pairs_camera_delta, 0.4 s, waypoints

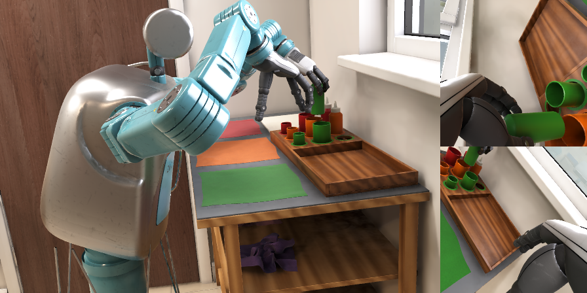R 134 -77 1030, 9 96 28, 88 -21 43, 96, tips 15 -12 123, 21 106 124, 4 106 125. L 286 -171 1436, 52 70 49, -52 -19 83, 34, tips 16 -21 124, 22 -69 125, 4 -71 126. Base. Camera 442, -9 -96 -28

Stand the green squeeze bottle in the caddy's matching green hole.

R: position x=+0 y=+0 z=+0 | L: position x=+40 y=+10 z=-41 rotation rx=+0.0 ry=+0.1 rz=-0.1 grip=-15 thumb thumb_x=+1 thumb_y=-19 thumb_z=-5 index index_x=-1 index_y=+11 index_z=-3 middle middle_x=+0 middle_y=+7 middle_z=-2 | base forward=+0 left=+0 turn_left=+0.0
